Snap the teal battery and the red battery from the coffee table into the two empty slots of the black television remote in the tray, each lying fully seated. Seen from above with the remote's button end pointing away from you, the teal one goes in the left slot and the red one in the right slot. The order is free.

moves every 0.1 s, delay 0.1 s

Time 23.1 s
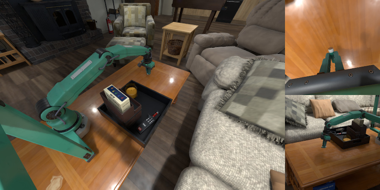C548 R515632434512598513423501564013

R506474475509502490500
R506475469511502488500
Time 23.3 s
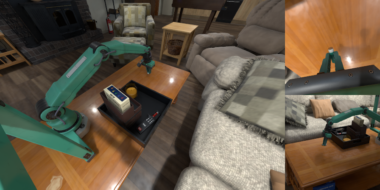C548 R516627431517597518423502564013

R507476463511502486500
R508477456512502485500
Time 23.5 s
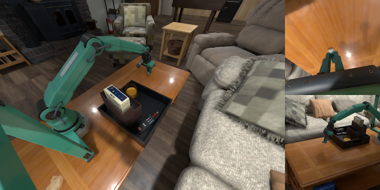C548 R517623426524594524424503565013

R509478451512503483500
R510479446511504482500
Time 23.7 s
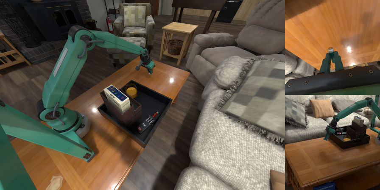C548 R518619419533589530425505566013

R510482440508504484500
R510485435504504487500
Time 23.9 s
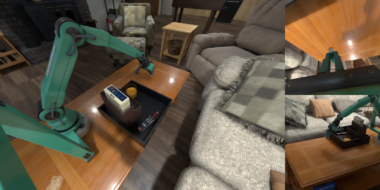C548 R520615409543583536428508569013

R509489431498505494500
R508493430492505502500
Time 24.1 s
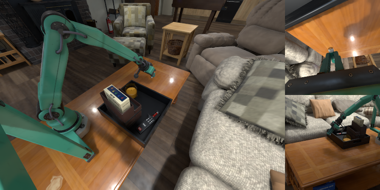C548 R522613398550579536430512570013

R507496431488505509500
R505499433486504514500
